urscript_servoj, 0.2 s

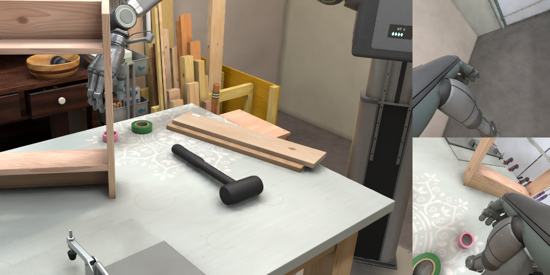R joints -28 91 74 129 -34 -45, 401 -838 118, 0 0 -100, 100 0 0, 81, tips 17 6 148, 26 105 149, 4 105 150, -15 106 145, -32 104 131. L joints 33 51 98 47 -90 15, 688 494 223, 0 0 -100, -100 0 0, 114, tips 18 13 147, 25 -124 148, 5 -124 149, -15 -125 145, -33 -123 122. Torso joints 811. Camera 1721 -225 675, -88 -22 -42, -26 96 4
servoj([-0.4934, 1.5905, 1.2945, 2.2559, -0.5986, -0.7939]) # right
rq_move(74) # right
set_thumb([0.017, 0.006, 0.148]) # right
set_index([0.026, 0.105, 0.149]) # right
set_middle([0.004, 0.105, 0.150]) # right
set_ring([-0.015, 0.106, 0.145]) # right
set_little([-0.032, 0.104, 0.131]) # right
servoj([0.5749, 0.8880, 1.7084, 0.8225, -1.5734, 0.2629]) # left
rq_move(0) # left
set_thumb([0.018, 0.013, 0.147]) # left
set_index([0.025, -0.124, 0.148]) # left
set_middle([0.005, -0.124, 0.149]) # left
set_ring([-0.015, -0.125, 0.145]) # left
set_little([-0.033, -0.123, 0.122]) # left
set_torso([0.811])

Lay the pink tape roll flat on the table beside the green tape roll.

halt
